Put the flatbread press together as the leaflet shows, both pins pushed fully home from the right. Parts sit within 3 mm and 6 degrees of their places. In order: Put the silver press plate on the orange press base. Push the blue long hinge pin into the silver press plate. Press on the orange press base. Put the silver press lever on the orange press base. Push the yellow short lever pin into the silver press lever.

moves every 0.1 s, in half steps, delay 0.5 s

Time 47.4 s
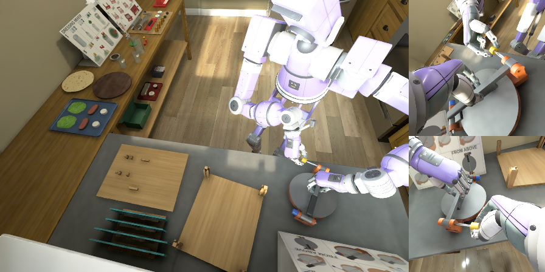C555 R598708357564576485447530421008t515531624i515562625m507545563r490543556e534697434 L604707324493599490583500444015t515469624i521439625m504440625r487440621e683632347

L498498499
L498482499
L500462500
L508444497
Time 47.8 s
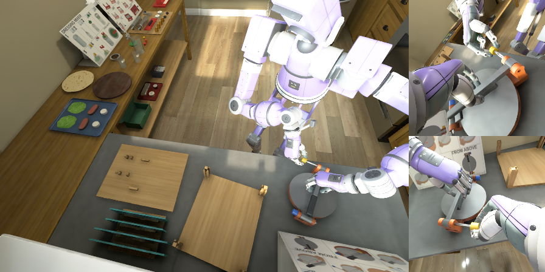C555 R598708357564576485447530421008t515531624i515562625m507545563r490543556e534697434 L604707324493599490583500444029t515475624i521431625m504432625r487431621e683632347

L515430492
L527422482
L539418475
L545422473
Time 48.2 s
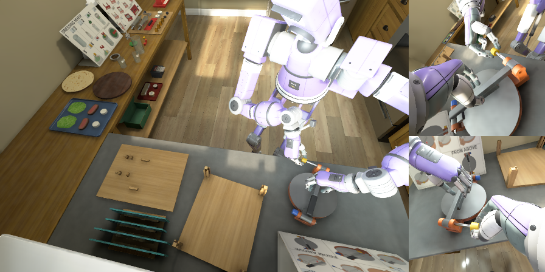C555 R598708357564576485447530421008t515531624i515562625m507545563r490543556e534697434 L603703324493599490583500444030t515476624i521431625m504431625r487430621e684631348

L540434478
L530452481e509500509
L520468488e505504503
L510482494
